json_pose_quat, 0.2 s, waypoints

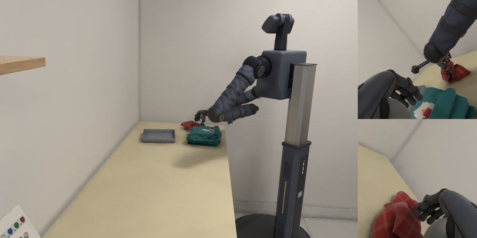R 664 -1 77, 42 -6 -91, 90 -13 42, 43, tips 15 18 124, 21 76 125, 4 76 125, -12 77 121, -27 78 109. L 329 99 177, 53 -2 -85, -85 3 -53, 30, tips 15 -24 124, 21 -69 125, 4 -69 125, -12 -69 121, -28 -71 109. Base. Camera -1009 1844 726, 69 -68 -24, -69 -72 3
{"right": {"position": [0.664, -0.001, 0.077], "rotation": [0.162, 0.736, 0.641, 0.143], "gripper": 0.043, "thumb": [0.015, 0.018, 0.124], "index": [0.021, 0.076, 0.125], "middle": [0.004, 0.076, 0.125], "ring": [-0.012, 0.077, 0.121], "little": [-0.027, 0.078, 0.109]}, "left": {"position": [0.329, 0.099, 0.177], "rotation": [0.193, -0.668, 0.691, -0.198], "gripper": 0.030, "thumb": [0.015, -0.024, 0.124], "index": [0.021, -0.069, 0.125], "middle": [0.004, -0.069, 0.125], "ring": [-0.012, -0.069, 0.121], "little": [-0.028, -0.071, 0.109]}, "base": [0.000, 0.000, 0.000]}

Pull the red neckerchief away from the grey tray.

{"right": {"position": [0.669, -0.001, 0.067], "rotation": [0.162, 0.736, 0.641, 0.144], "thumb": [0.015, 0.017, 0.124]}, "left": {"position": [0.328, 0.098, 0.177], "gripper": 0.029, "thumb": [0.015, -0.025, 0.124]}}
